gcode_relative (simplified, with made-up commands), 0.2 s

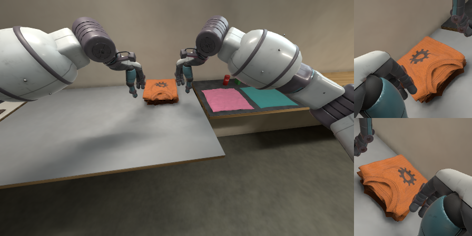R 798 -123 953, 5 1 -100, 95 31 5, 55, tips 21 21 153, 30 96 155, 5 96 155. L 795 101 951, 5 -2 -100, -95 30 -5, 53, tips 21 -21 153, 30 -95 155, 6 -95 154. Base. Head -8 42. Camera 263 -12 1227, 74 -11 -67, -14 -99 0

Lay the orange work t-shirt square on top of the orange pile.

T1 G91 G1 X-6.7 Y-1.6 Z3.4 A0.0 B0.0 C0.0 S58.8
T1 M100 (thumb) 0.1 -0.9 0.0
T1 M100 (index) 0.0 0.6 0.0
T1 M100 (middle) 0.0 0.6 0.0
T2 G91 G1 X-7.2 Y2.1 Z3.4 A0.0 B0.0 C0.0 S57.4
T2 M100 (thumb) 0.8 0.7 0.0
T2 M100 (index) 0.0 -0.9 0.0
T2 M100 (middle) 0.0 -1.1 0.0
